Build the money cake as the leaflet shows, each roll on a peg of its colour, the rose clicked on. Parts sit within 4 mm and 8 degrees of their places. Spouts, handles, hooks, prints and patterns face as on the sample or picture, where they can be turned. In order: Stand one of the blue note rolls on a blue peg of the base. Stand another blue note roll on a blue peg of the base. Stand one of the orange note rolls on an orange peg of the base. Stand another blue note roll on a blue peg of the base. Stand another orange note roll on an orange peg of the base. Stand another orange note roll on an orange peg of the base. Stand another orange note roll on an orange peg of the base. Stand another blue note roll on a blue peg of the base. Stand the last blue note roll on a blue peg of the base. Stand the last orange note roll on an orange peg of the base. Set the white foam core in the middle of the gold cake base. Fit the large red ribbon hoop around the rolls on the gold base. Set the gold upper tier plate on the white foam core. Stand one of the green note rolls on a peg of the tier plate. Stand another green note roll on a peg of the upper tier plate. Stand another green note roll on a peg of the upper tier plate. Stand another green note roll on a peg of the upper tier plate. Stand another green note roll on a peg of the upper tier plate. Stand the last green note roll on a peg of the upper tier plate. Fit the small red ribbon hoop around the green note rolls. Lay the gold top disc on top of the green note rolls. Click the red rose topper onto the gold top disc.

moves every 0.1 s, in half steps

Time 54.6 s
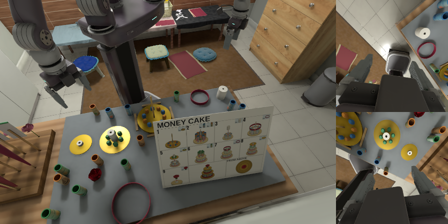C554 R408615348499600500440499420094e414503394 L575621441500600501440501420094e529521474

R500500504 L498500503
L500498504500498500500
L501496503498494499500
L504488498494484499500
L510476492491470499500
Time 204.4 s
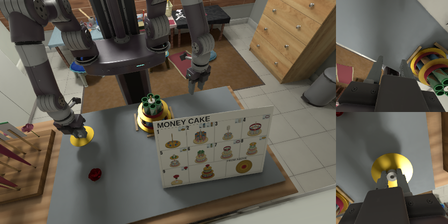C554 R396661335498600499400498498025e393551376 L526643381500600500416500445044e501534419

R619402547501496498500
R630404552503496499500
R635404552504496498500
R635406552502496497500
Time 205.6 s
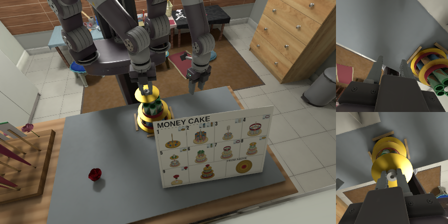C554 R470629365500600498400499491025e423538402 L526643381500600500416500445044e501534419

R525520513503498502500
hold
R500504504
hold
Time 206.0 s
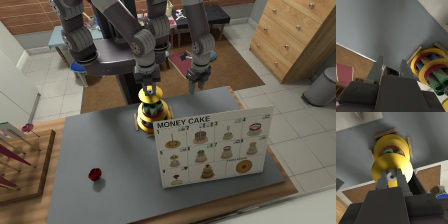C554 R474632366499600499400499490025e426540402 L526643381500600500416500446044e501534419

hold
hold
R497502501500502500500
R497504501
R497508501
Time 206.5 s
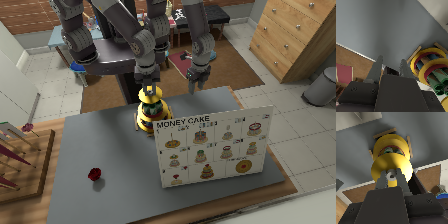C554 R474633366498600499400498491025e427540401 L526643381500600500416500445044e501534419

R497508501
R497510501
R499510502
R499510502
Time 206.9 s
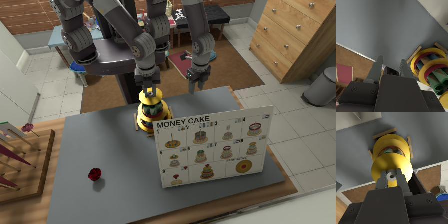C554 R474635366498600499400498491025e427541401 L526643381500600500416500445044e501534419

R499508502500500500500
R499498502
hold
hold
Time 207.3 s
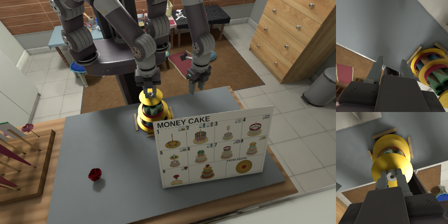C554 R474635366498600500400498491025e428541401 L526643381500600500416500446044e501534419

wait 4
R499500502
hold
R499502502
R499504502
